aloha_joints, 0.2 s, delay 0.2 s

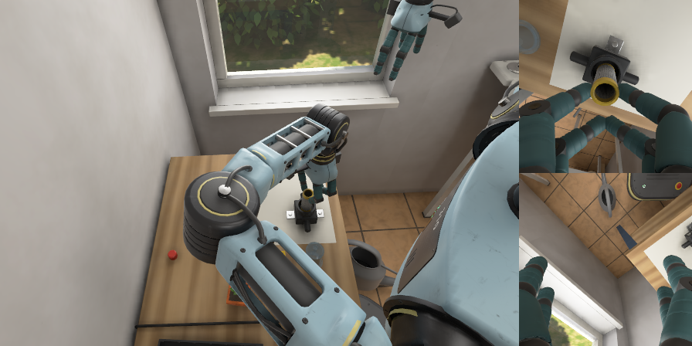R joints 21 107 -1 116 -66 101 115, 349 -398 1115, 0 0 -100, 0 100 0, 112, tips 19 -66 131, 19 66 131, -19 66 131, -19 -66 131. L joints 95 -2 -104 92 -86 75 64, 361 -98 904, 0 0 -100, 88 -48 0, 21, tips 19 18 131, 19 -19 131, -19 -6 127, -19 6 127. Torso joints 694. Base. Camera 164 316 1555, 41 -45 -79, -78 -63 -4
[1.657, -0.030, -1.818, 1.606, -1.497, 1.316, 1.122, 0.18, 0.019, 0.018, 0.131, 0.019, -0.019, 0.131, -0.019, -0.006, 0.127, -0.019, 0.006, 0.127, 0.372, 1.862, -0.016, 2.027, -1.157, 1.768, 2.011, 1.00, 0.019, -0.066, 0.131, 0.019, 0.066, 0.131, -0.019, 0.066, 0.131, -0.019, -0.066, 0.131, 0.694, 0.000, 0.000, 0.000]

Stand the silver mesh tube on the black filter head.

[1.657, -0.031, -1.820, 1.603, -1.496, 1.316, 1.150, 0.23, 0.019, 0.021, 0.131, 0.019, -0.022, 0.131, -0.019, -0.009, 0.127, -0.019, 0.009, 0.127, 0.371, 1.863, -0.015, 2.027, -1.157, 1.768, 2.011, 1.00, 0.019, -0.066, 0.131, 0.019, 0.066, 0.131, -0.019, 0.066, 0.131, -0.019, -0.066, 0.131, 0.694, 0.000, 0.000, 0.000]
